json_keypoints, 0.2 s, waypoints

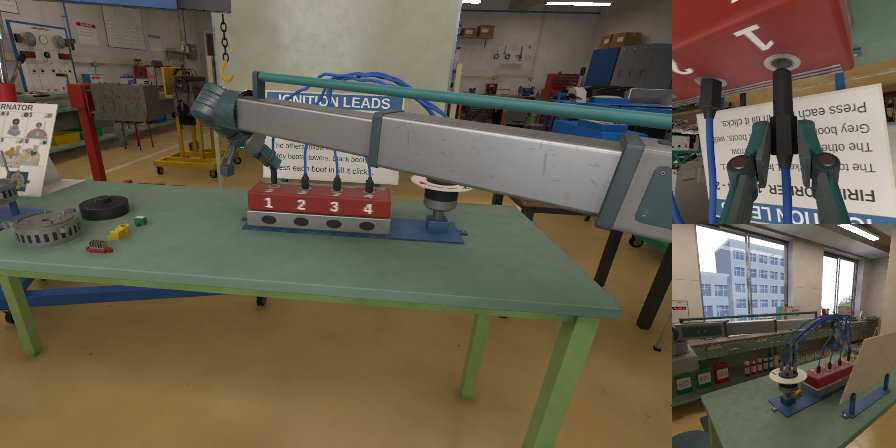R 856 -641 170, -33 -70 -64, 91 -42 0, 21. Base. Camera 612 288 389, 7 -92 -38, -100 -9 3
{"arm": {"points": [895.9, -557.8, 246.8, 838.0, -632.8, 170.4, 874.7, -650.0, 170.2]}, "base": [0.0, 0.0, 0.000]}

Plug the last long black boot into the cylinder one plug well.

{"arm": {"points": [895.8, -557.8, 242.8, 847.3, -637.2, 166.3, 865.4, -645.7, 166.3]}, "base": [0.4, 0.1, 0.000]}
